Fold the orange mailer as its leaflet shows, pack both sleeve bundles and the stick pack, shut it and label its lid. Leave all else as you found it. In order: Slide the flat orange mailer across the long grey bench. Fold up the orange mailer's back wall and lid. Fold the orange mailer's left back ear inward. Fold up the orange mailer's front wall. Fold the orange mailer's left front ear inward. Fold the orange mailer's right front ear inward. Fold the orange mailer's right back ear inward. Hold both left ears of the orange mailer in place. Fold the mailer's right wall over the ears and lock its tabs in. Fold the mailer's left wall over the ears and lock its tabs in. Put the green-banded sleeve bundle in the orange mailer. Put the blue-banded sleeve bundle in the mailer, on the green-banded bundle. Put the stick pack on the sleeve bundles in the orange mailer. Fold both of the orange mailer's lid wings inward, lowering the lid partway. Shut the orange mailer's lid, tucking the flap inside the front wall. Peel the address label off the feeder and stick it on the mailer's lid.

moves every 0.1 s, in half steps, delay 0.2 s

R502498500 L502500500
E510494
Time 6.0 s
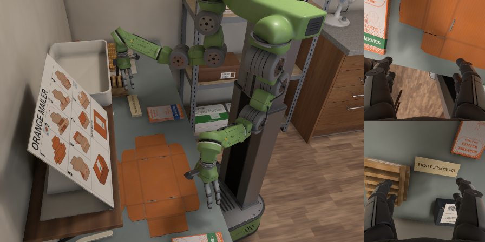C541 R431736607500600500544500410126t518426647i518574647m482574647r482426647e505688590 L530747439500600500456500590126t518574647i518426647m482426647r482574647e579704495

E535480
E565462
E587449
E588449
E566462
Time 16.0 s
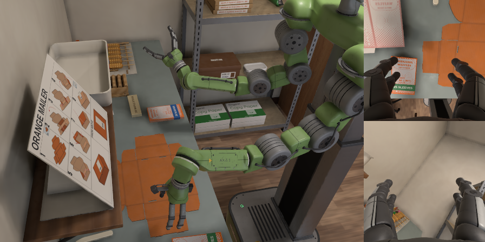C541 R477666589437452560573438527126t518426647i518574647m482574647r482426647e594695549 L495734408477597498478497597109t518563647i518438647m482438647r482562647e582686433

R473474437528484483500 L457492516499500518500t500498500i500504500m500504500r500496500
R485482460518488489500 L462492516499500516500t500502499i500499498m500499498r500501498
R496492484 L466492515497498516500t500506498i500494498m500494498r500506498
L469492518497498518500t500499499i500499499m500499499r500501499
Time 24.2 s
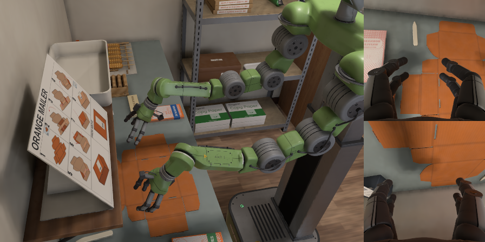C541 R452740508445582481521492403126t518426647i518574647m482574647r482426647e562694537 L472740420443582495478491597069t518543647i518457646m482457646r482543646e583702440

R504544501e496546501 L504546501e498546499
R502542501e496544501 L502542501e498544499
R502536501e496542501 L502534501e496542499
R502518501e496528501 L502518501e496530501
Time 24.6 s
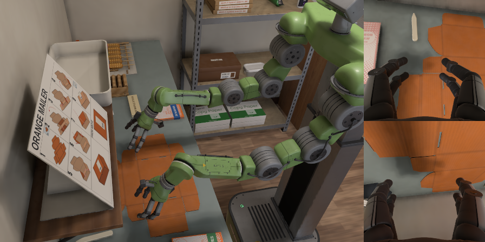C541 R452750508445582481522492403126t518426647i518574647m482574647r482426647e562704537 L473750420443582495478491597069t518543647i518457646m482457646r482543646e583712440

L502504501
hold
hold
hold
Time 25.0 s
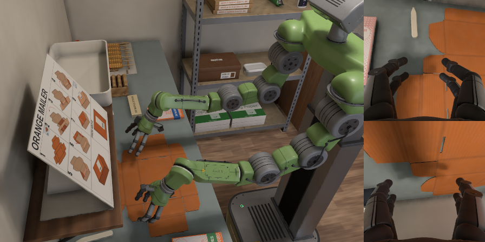C541 R452754508445582481522492403126t518426647i518574647m482574647r482426647e562708537 L472753420443582495478491597069t518543647i518457646m482457646r482543646e583716440

R500506500498498499500 L500504500
R486538498 L488522498
R473570498 L476544497499498502500
R478576497 L478558497
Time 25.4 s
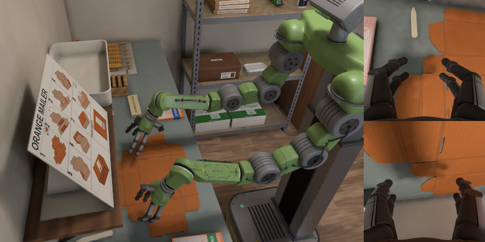C541 R451754508446581480522491403126t518426647i518574647m482574647r482426647e561708537 L472754420443582495478491597069t518543647i518457646m482457646r482543646e582716440

R492558500 L488562498
R502532501 L498552499
L504536501
L502518501
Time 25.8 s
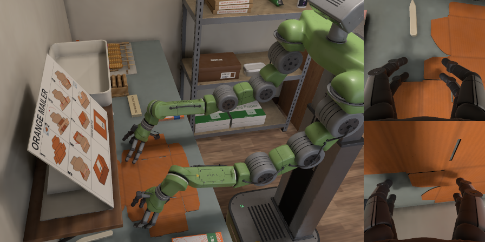C541 R447767508445581480522492403126t518425646i518574647m482574647r482426647e557709536 L468766419443582494477491597069t518543647i518457646m482457646r482543646e580716440

Rt502502501 L503518503
Rt503502501
Lm500499501
R508510502 L508516502m500499502
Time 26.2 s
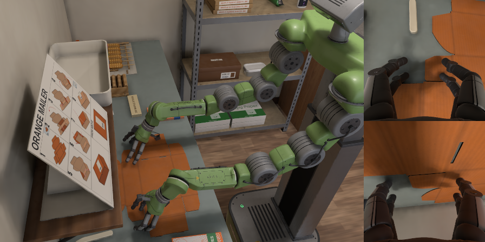C541 R448767508445581481522492403126t517425646i518574647m482574647r482426647e557709536 L468767419442581493478493597069t518543647i518457646m482457646r482543646e580716440

R527506508t503502501 L527510508
R551500518 L551506518
R572500524t503503501 L572506526
R579500528 L580506531m500499501
